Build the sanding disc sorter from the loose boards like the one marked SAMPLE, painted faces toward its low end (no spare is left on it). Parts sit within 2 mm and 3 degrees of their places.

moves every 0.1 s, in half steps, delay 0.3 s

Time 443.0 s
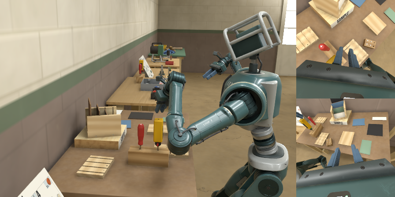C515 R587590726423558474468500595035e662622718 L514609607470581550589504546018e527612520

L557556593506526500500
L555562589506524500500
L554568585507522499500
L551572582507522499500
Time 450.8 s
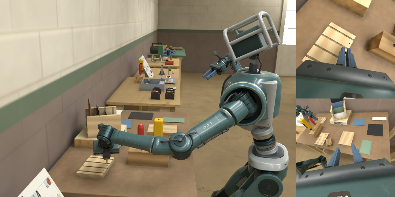C515 R587590726423558474468500595035e662622718 L452655577491576565599500514006e529617521

hold
hold
hold
L501502501
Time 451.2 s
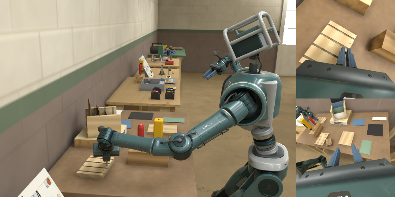C515 R587590726423558474468500595035e662622718 L452658577491576565599500514006e530618522

L501506501
L500510500
L500512500
L500512500
L500512500
L500516500
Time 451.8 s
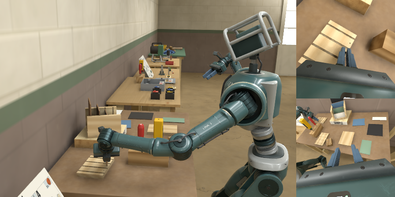C515 R587590726423558474468500595035e662622718 L452659577491576565599500514006e530618522

L500520500
L500522500
L500526500
L500530500
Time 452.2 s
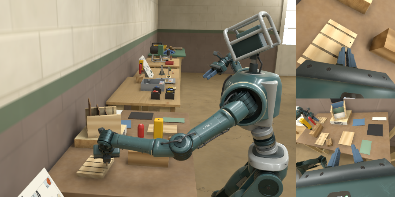C515 R587590726423557474468500595035e662622718 L452660577491575565599500514006e530619522

L497502500500500500500
L500500500499500499500
hold
L501500501
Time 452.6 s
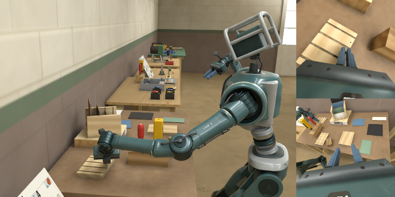C515 R588590726422557474468500595035e662622718 L452661577490575566599501514006e530619523

hold
hold
L500496500
L500492500
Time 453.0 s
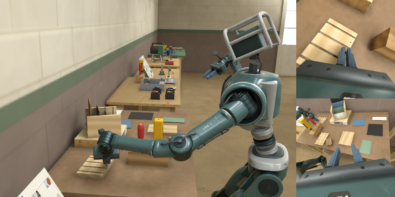C515 R587590726423558474468500595035e662622718 L452661577491575565599500514006e530619522

L500480500
L500466500500498500500
L499452501
L500448500
L500458500
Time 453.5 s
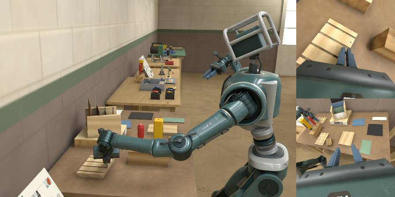C515 R587590726423558474468500595035e662622718 L452659577491576565599500514006e530619522

L500472500
L499484499
hold
L500498500
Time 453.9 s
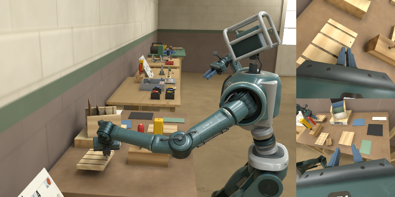C515 R587590726423558474468500595035e662622718 L452650577491576565599499515006e529616520

hold
L500498500
L500486500
L500468500
L499440501
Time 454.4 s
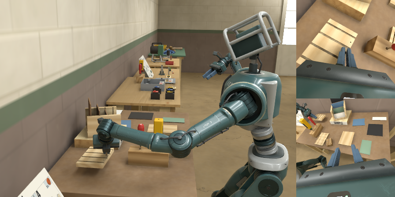C515 R587590726423558474468500595035e662622718 L452648577491576565599499515006e529615520

L499416501
L499400501
L500396500
L500392500
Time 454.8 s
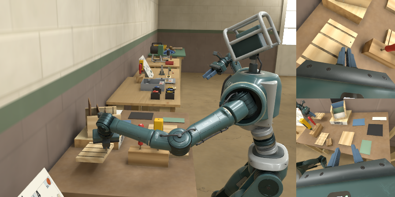C515 R587590726423558474468500595035e662622718 L452639577491576565599499515006e528613519

L500394500501500501500
L499396501
L499406501
L499428501
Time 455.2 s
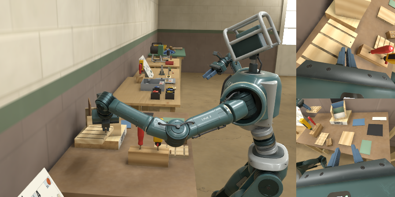C515 R587590726423558474468500595035e662622718 L452617577491576565599500515006e525604520

L500454500
L500478500
hold
L500498500
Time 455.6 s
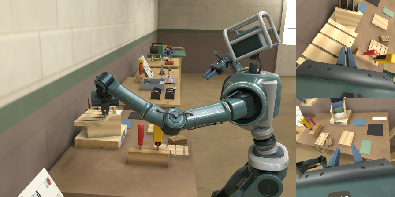C515 R587590726423558474468500595035e662622718 L452600577491576565599500515006e521594522

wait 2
B499498501
B497493504
B496488507
B494483510
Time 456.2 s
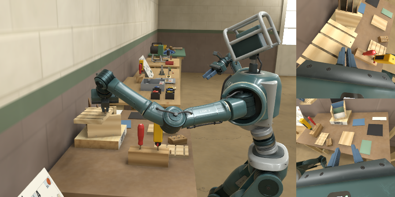C515 R587590726423558474468500595035e662622718 L452598577491576565599500515006e521592523

B492479512
B491474514
B490471516
B489468518
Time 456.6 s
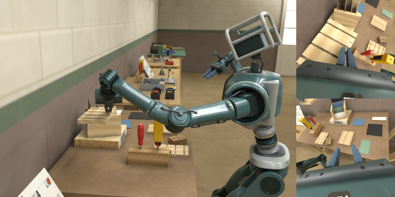C515 R588590729423558472465500594035e663622722 L456598578489576565599500517006e525592525

B488465519
B487463520
B486462521
B486462521
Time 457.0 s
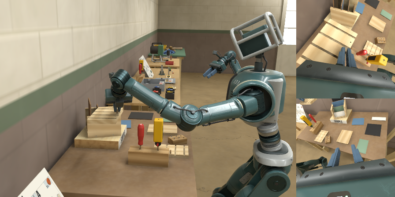C515 R590590738425558468461500592035e665622734 L466598580486576564598500522006e537592530

B487462521
B487463521
B488464520
B488466519
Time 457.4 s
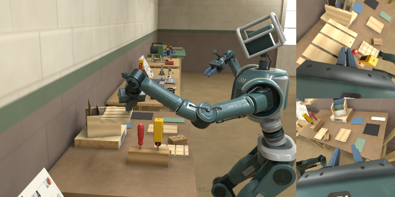C515 R593590749427558464455500589035e668622749 L478598583482576563596500528006e552592538

B489469518
B490472516
B491475514
B493479511
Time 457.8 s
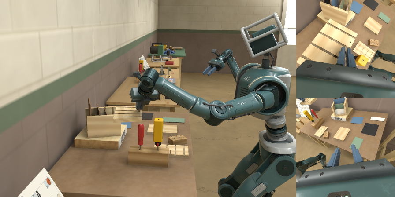C515 R594590759429558459450500587035e669622764 L489598587478576562594500533006e566592546

B494484509
B496489506
B498494504
hold
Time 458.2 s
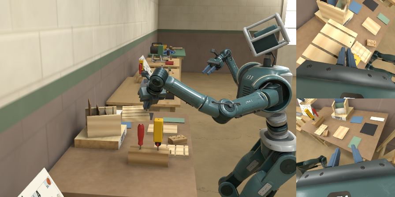C515 R594590766431558456447500585035e669622775 L497598590476576561593500537006e576592553

hold
hold
hold
hold
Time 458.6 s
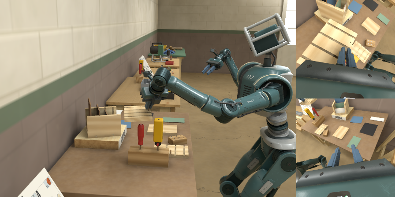C515 R594590768431558456446500584035e669622778 L498598591475576561593500538006e579592555

hold
L504496496500494500500
L508490489500486500500
L517486477500472503500
L524484467500460503500
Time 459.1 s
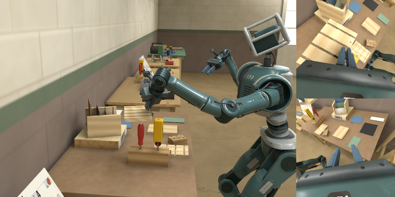C515 R594590767431558456446500584035e669622778 L498598591475576561592500538006e578592555

L531486460500454500500
L532490459500452500500
L532494459500450500500
L532496459500450500500
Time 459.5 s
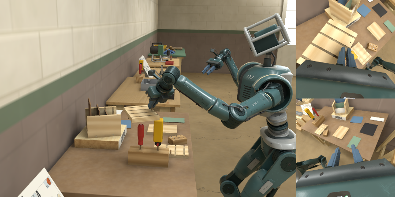C515 R594590767431558456446500584035e669622778 L502596585462576553581500558006e585595547

L534500457500450500500
L534506457499450501500
L534522457499452501500
L534540460500454500500
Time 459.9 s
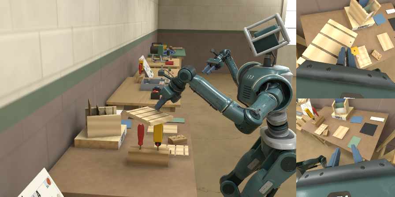C515 R594590767431558456446500584035e669622778 L509595577445576536555500584006e596596537

L530562465500460500500
L523578472499468501500
L518590479497478500500
L514596486497484500500
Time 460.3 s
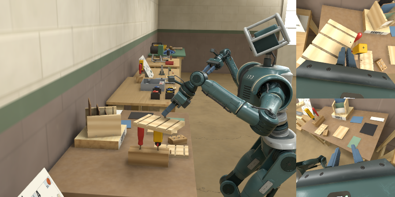C515 R594590767431558456446500584035e669622778 L516602568436575515522500597006e609595529

L511596489499486501500
L510598487500486500500
L513596487500488500500
L513596487497488500500
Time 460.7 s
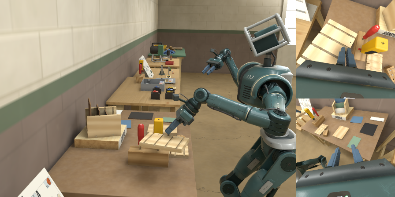C515 R594590767431558456446500584035e669622778 L519622564434575504507500600006e619594525

L510590490497490500500
L507582493499492501500
L506570494499494501500
L504558499
